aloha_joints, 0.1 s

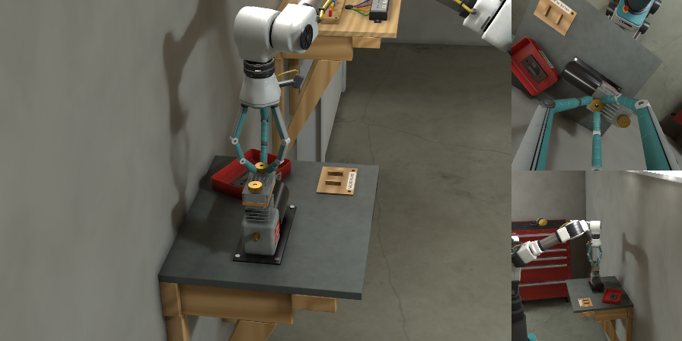R joints 125 21 -114 93 117 -77 -21, 626 -41 979, 0 0 -100, 9 100 0, 21, tips 0 -15 198, 14 8 199, -16 9 199. Torso joints 279. Base. Camera 567 1456 1832, 4 -87 -50, -100 -3 -4
[2.176, 0.359, -1.988, 1.623, 2.037, -1.347, -0.369, 0.12, 0.000, -0.015, 0.198, 0.014, 0.008, 0.199, -0.016, 0.009, 0.199, 0.279, 0.000, 0.000, 0.000]

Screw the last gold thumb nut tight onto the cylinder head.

[2.239, 0.316, -2.081, 1.611, 2.116, -1.283, 0.273, 0.03, 0.000, -0.007, 0.196, 0.001, 0.002, 0.195, -0.002, 0.001, 0.194, 0.279, 0.000, 0.000, 0.000]
